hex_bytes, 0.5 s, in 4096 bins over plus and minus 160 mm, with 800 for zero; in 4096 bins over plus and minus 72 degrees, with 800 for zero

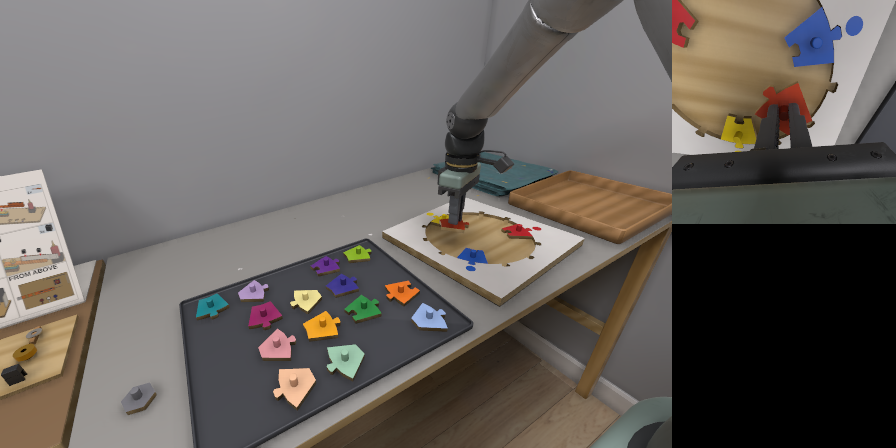R 255 356 659, 0 100 0, -67 0 -74, 11. Base. Camera 437, -3 47 88, 100 7 0

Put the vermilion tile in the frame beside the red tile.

A512D88317FB7F4469FFF800800800
